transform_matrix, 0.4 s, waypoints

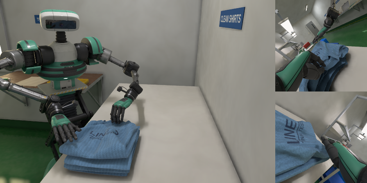R 554 -216 72, 41 -6 -91, 90 -12 41, 28, tips 56 104 74, 26 140 101, 4 154 102, -17 145 98, -39 120 88. L 527 55 78, 9 -37 -93, -24 90 -38, 0, tips 17 -47 122, 25 -56 126, 3 -53 124, -13 -49 122, -28 -51 109. Base. Camera 1367 -512 589, -72 62 -32, 65 76 0
right matrix: 0.132 0.903 0.410 0.554 0.991 -0.119 -0.056 -0.216 -0.002 0.414 -0.910 0.072; gripper: 0.028; thumb: 0.056 0.104 0.074; index: 0.026 0.140 0.101; middle: 0.004 0.154 0.102; ring: -0.017 0.145 0.098; little: -0.039 0.120 0.088
left matrix: -0.967 -0.236 0.094 0.527 -0.254 0.895 -0.366 0.055 0.003 -0.377 -0.926 0.078; gripper: 0.000; thumb: 0.017 -0.047 0.122; index: 0.025 -0.056 0.126; middle: 0.003 -0.053 0.124; ring: -0.013 -0.049 0.122; little: -0.028 -0.051 0.109
base: 0.000 0.000 0.000

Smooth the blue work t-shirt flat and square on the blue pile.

right matrix: 0.132 0.915 0.381 0.555 0.991 -0.120 -0.054 -0.212 -0.004 0.385 -0.923 0.062; thumb: 0.054 0.105 0.074; index: 0.027 0.143 0.097; little: -0.040 0.122 0.086
left matrix: -0.967 -0.238 0.094 0.527 -0.256 0.895 -0.364 0.055 0.003 -0.376 -0.927 0.078; thumb: 0.019 -0.072 0.107; index: 0.019 -0.036 0.117; middle: 0.004 -0.045 0.120; ring: -0.013 -0.050 0.121
